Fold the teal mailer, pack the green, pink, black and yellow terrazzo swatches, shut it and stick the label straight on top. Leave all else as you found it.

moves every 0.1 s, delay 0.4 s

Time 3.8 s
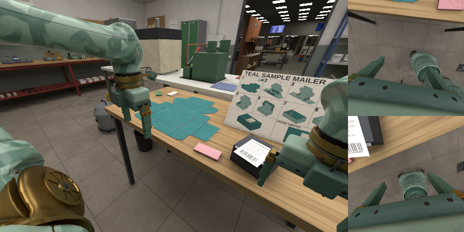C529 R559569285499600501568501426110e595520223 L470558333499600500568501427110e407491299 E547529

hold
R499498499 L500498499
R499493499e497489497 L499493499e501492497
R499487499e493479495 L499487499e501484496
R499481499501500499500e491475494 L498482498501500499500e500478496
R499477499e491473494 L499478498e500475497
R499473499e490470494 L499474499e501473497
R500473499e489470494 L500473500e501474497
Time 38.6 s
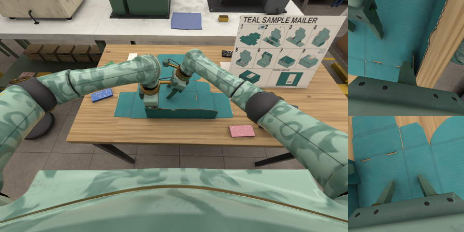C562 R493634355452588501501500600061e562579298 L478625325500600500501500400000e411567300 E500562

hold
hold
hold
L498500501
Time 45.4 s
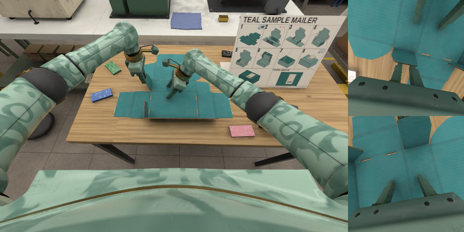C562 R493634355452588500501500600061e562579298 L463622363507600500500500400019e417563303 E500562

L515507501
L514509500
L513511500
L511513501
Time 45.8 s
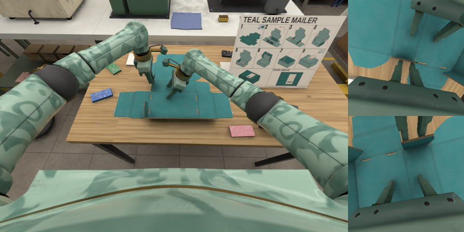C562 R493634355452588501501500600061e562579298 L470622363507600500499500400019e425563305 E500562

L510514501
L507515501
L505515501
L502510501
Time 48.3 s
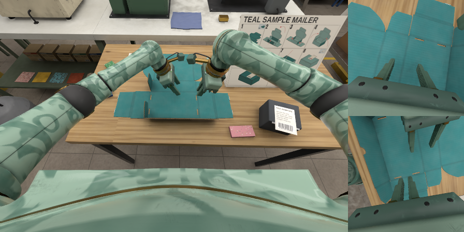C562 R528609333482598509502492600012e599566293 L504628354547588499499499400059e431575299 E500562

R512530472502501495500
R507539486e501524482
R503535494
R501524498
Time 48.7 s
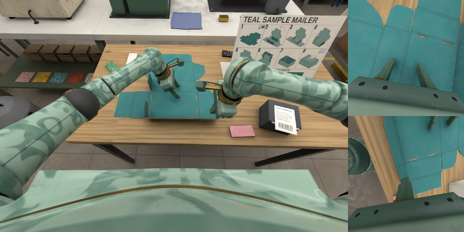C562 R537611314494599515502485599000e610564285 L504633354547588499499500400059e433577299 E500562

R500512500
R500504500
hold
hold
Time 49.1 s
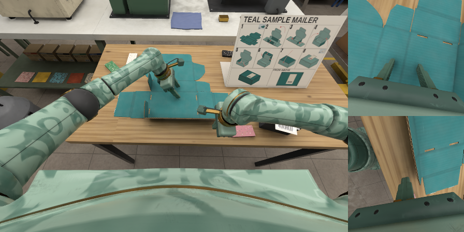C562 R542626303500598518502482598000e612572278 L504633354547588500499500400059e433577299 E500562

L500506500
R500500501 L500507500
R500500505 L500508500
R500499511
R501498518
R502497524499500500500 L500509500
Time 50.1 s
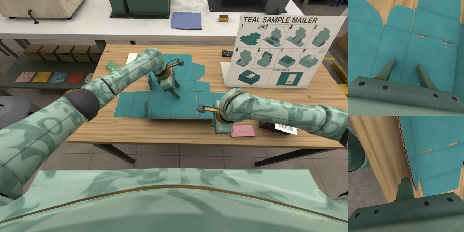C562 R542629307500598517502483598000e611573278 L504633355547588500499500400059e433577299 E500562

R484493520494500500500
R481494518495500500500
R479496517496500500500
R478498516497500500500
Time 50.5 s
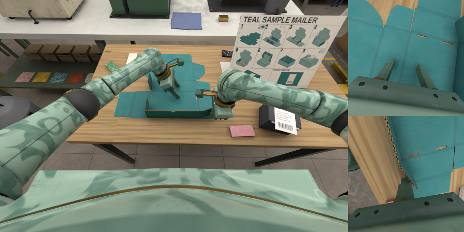C562 R541626319500600508502492600000e607570284 L504633355547588500499500400059e433577299 E500562

R477500511
R476502506
R476505498
R478507490
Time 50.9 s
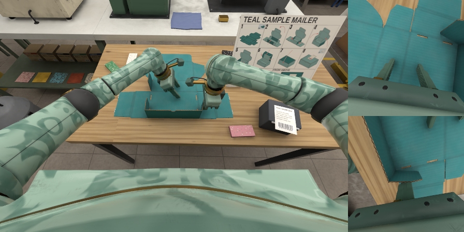C562 R533624326500600500502500600000e598568293 L504633355547588500499500400059e433577299 E500562

R482509485
R486511484
R490512487500500500500
R493513490
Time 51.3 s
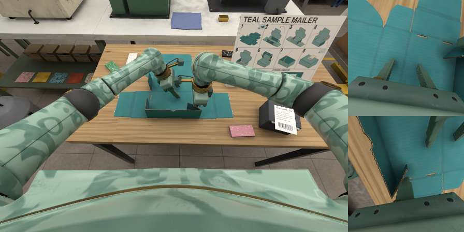C562 R522624327500600500502500600000e588569298 L504633355547588500499500400059e433577299 E500562

R495513495
hold
hold
R501500500
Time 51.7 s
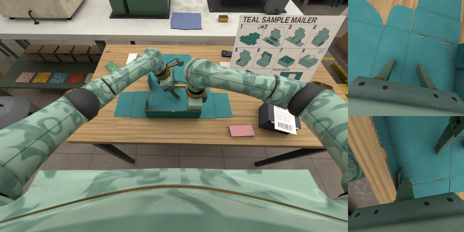C562 R518625322500600501501499600000e585570299 L504633355547588500499500400059e433577299 E500562

hold
hold
hold
R501493506
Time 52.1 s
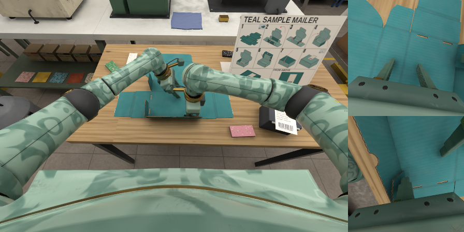C562 R517628320500600500501500600000e585572298 L505633354548588500499500400059e433577299 E500562

R501484511e498492505
R502472518e497484509
R504464524500500499510e498476512
R513468530500499499507
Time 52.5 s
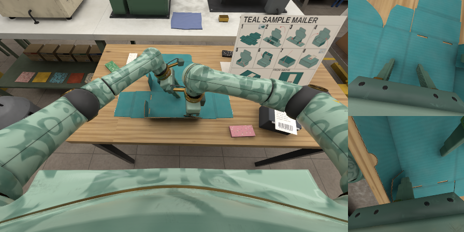C562 R517628320500600500501500600000e585572298 L504633355547588500499500400059e433577299 E500562

R524478533499498498500
R536490537499497497506
R542499539500497497512
R544505540500497497500
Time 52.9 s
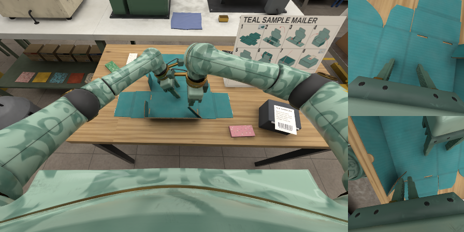C562 R518617327500600501501499600010e584565302 L504633355547588500499500400059e433577299 E500562

R543510539501497497500
R539519538501498498500
R532528535
R522534527
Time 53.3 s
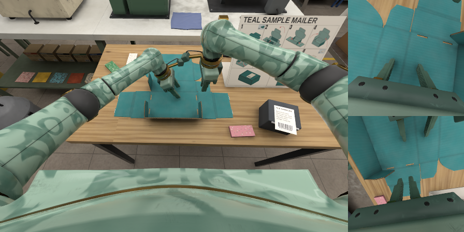C562 R534611345504600500497501600016e588560302 L504633355547588500499500400059e433577299 E500562

R513536519501500499503
R506533510
R501528504
R499520501
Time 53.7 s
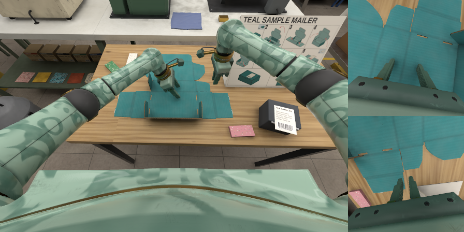C562 R550620360506600499495501600016e587562301 L504633355547588500499500400059e433577299 E500562

R500514501
R500509501
R499505501
R500504501
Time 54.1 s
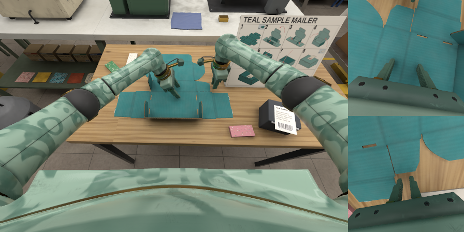C562 R552633363507600499495501600019e582567301 L504633355547588500499500400059e433577299 E500562

hold
hold
R497502499
R494500498
R492499498 L500509499
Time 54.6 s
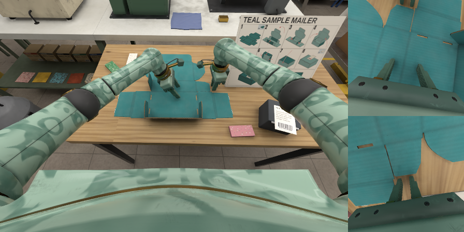C562 R552635363507600500495501600019e581569301 L504633355547588500499500400059e433577299 E500562

R494499500
L501509498
R496500500500500501500
hold
hold
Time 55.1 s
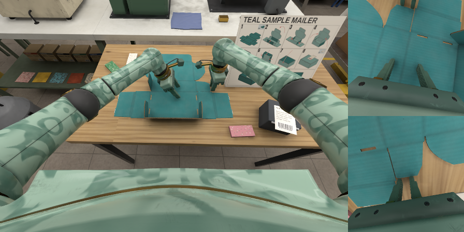C562 R551635362508600500495500600019e581569301 L504633355547588500499500400059e433577299 E500562

hold
R495500500
R495499500504499502500
R495498500509499502500
R495498500513499502500
R495498500514499502500
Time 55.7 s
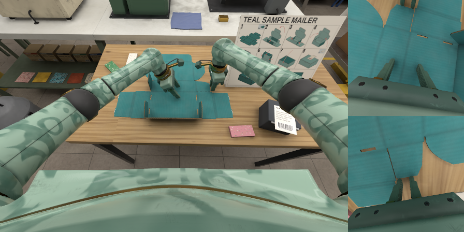C562 R550635362508600500495500600019e581569301 L504633354547588500499500400059e433577299 E500562

R494497500512500502500
R494498500509503503500
R494499499506506506500
R494499498502508508500
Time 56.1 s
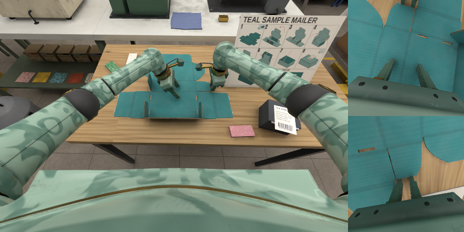C562 R550634362508599515495485599019e586571297 L504633355547588500499500400059e433577299 E500562

R494497498500505507500
R493494498 L500509498
R492492498499500505500
R491490499499500507500
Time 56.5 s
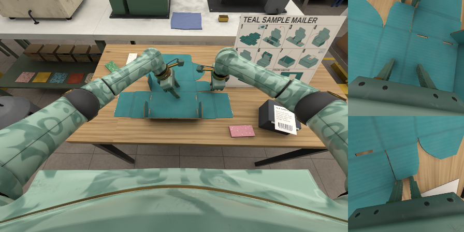C562 R550633362506596527502473596019e592573293 L504633354547588500499500400059e433577299 E500562

R490490499497499507500
R488491499495498505500
R487492499493498503500
R485492499491498502500
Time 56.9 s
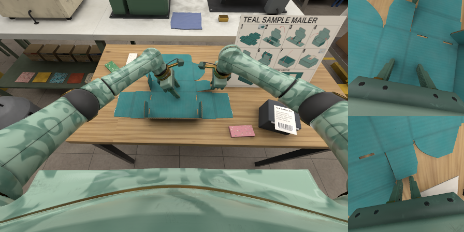C562 R549630362501596527507473596019e594572293 L504633354547588500499500400059e433577299 E500562

R483492501489497501500
R481492501488497501500
R479493501489497501500
R478494501492498501500
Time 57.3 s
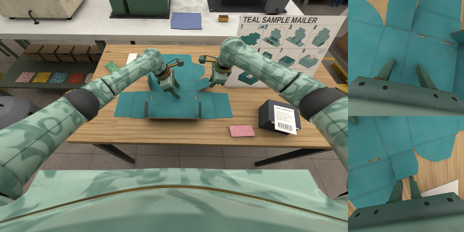C562 R547626362495598521507479598019e593570294 L504633355547588500499500400059e433577299 E500562

R478496501495499500500
R479498501
R481500501
R483502501
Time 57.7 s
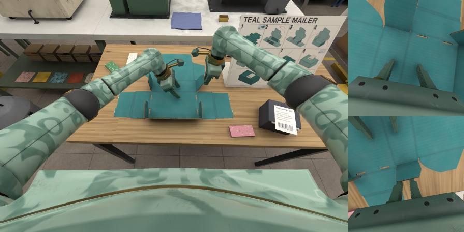C562 R538623362493600503502497600019e584566301 L504633354548588500499500400059e433577299 E500562

R484505501
R484507501
R486509501
R487510500
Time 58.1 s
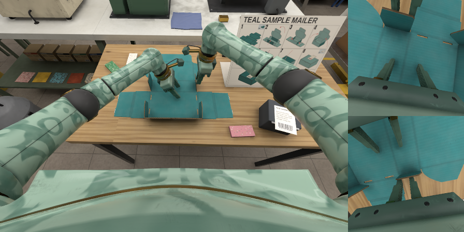C562 R529622362493600500502500600019e575565304 L504633354548588500499500400059e433577299 E500562

R489512500
R491514501
R493515501
R495515501
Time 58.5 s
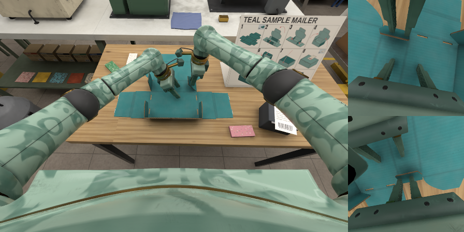C562 R523625362493600500502500600019e569566305 L504633354548588500499500400059e433577299 E500562

R497510500
hold
hold
hold
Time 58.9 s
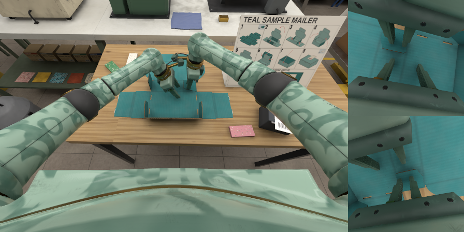C562 R519631362493600500502500600019e564568305 L504633354548588500499500400059e433577299 E500562

R501495501
R501487501
R500475500
R501466500501501500510
R504463503502504500500
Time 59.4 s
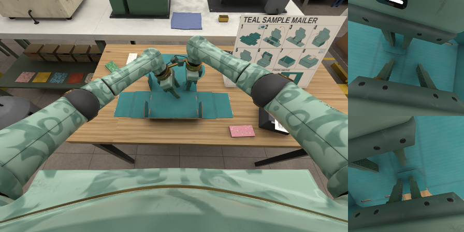C562 R518633362493600500502500600019e563568304 L504633354548588500499500400059e433577299 E500562

R509466506504509499535
R516479511507517498500 L500505498
R521496514510522498511 L500500497499500501503
R518511512509519498500 L498492494499500502500
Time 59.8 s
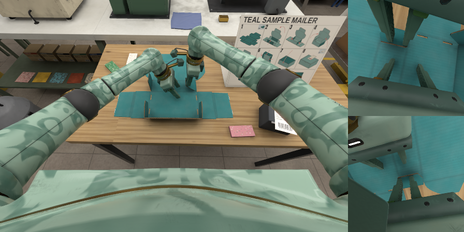C562 R518623362493600501502499600024e566565305 L504633354548588500499500400059e433577299 E500562

R512521507506513499500 L495484490500500504509
R505528503503506499500 L489484479500500510500
R502530501 L482491469500500516508
R500525499501500500500 L480500465500501518500
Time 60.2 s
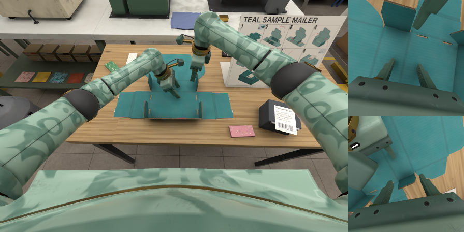C562 R524614366497599513525488596070e573562305 L504633354547588500499500400062e433577298 E500562

R499516499 L482508467499501517500
R500507499 L488512478499500512500
L494514490499500506500
L498513497
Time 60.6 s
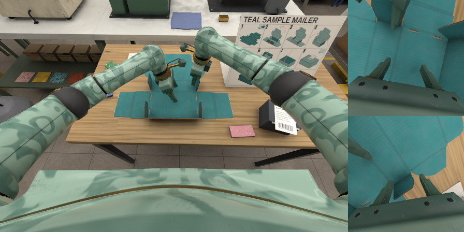C562 R528625368501598519536482592070e573567303 L500628345534594500500501400079e425575299 E500562

R500500500 L499510499
L500506499
L500506499
hold
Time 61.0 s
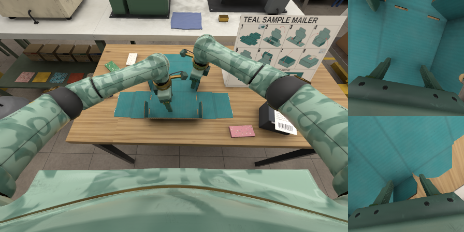C562 R528629368501598519536482592070e573569302 L495631336518598500500500400079e423575298 E500562

hold
R500501496 L500507500
R500501492 L500508501
R501501492 L500509502
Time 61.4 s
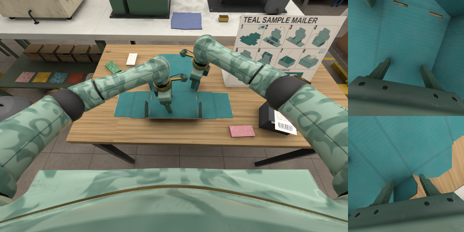C562 R528629368501598519536482592070e573569303 L494634336518598500499500400079e424576298 E500562

R500501495
R500501495 L500510502
R500501493
R500499492
